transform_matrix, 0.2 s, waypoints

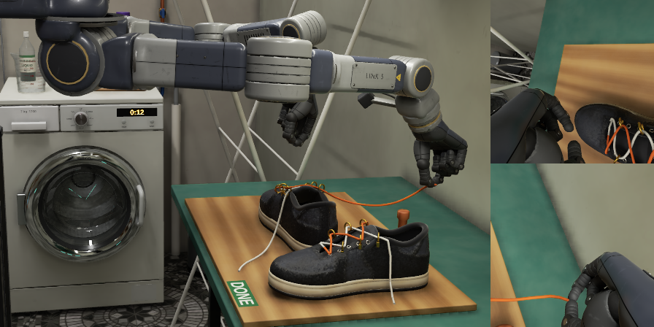R 706 -157 137, 3 -14 -99, 83 56 -5, 0, tips 17 39 107, 19 51 108, 7 45 63, -10 43 56, -22 42 51. L 493 49 173, -37 -15 -92, -57 -74 35, 5, tips 18 -33 106, 18 -61 108, 6 -43 74, -10 -41 66, -22 -39 60. Base. Camera 68 -1384 526, 22 94 -25, 98 -22 3
right matrix: -0.563 0.826 0.031 0.706 0.815 0.561 -0.141 -0.157 -0.134 -0.054 -0.989 0.137; gripper: 0.000; thumb: 0.017 0.039 0.107; index: 0.019 0.051 0.108; middle: 0.007 0.045 0.063; ring: -0.010 0.043 0.056; little: -0.022 0.042 0.051
left matrix: 0.734 -0.567 -0.374 0.493 -0.651 -0.745 -0.148 0.049 -0.195 0.352 -0.915 0.173; gripper: 0.005; thumb: 0.018 -0.033 0.106; index: 0.018 -0.061 0.108; middle: 0.006 -0.043 0.074; ring: -0.010 -0.041 0.066; little: -0.022 -0.039 0.060
base: 0.000 0.000 0.000

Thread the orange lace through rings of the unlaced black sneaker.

right matrix: -0.576 0.816 0.044 0.704 0.802 0.574 -0.165 -0.139 -0.160 -0.060 -0.985 0.105; thumb: 0.018 0.048 0.102; index: 0.021 0.043 0.103
left matrix: 0.734 -0.567 -0.374 0.493 -0.651 -0.744 -0.149 0.049 -0.194 0.352 -0.916 0.173; thumb: 0.018 -0.032 0.106; index: 0.018 -0.062 0.108; ring: -0.010 -0.041 0.065; little: -0.022 -0.039 0.059
